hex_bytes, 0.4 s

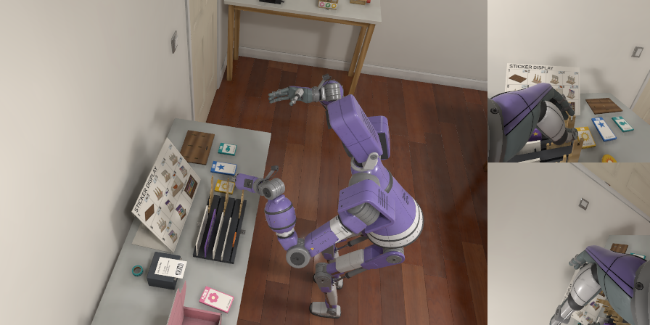R 209 1144 1336, -75 -6 -66, -65 29 70, 96, tips 15 -12 123, 21 106 124, 4 106 125, -13 107 122. L 70 1426 1142, -3 76 65, 99 11 -9, 25, tips 15 -27 124, 24 -66 125, 7 -67 125, -10 -40 66. Base. Camera 1675, 4 76 65, 100 -5 0

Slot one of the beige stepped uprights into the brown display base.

80080080080080080000080080080080080080080080080080080080074982995172770A7FCBE5800800800800800800800800800800800800800800800
